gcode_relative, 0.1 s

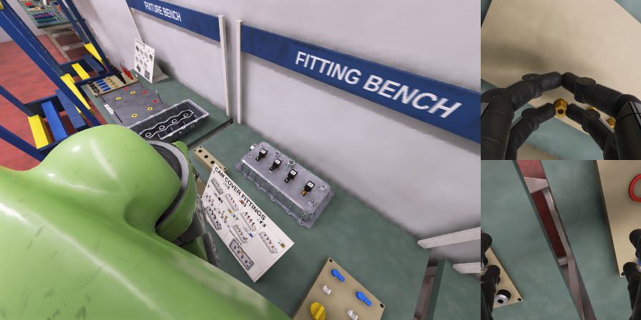R 147 -493 168, 0 0 -100, 42 91 0, 126, tips 18 -74 147, 18 74 147, -18 74 147, -18 -74 147. L 273 541 21, 0 0 -100, -42 91 1, 0, tips 18 6 144, 18 -6 144, -18 -12 146, -18 12 146. Base. Head 38 53. Camera 90 46 805, 47 37 -80, 61 -79 0

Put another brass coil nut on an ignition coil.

T2 G91 G1 X-0.1 Y0.2 Z2.0 A0.0 B0.0 C0.0 S6.5
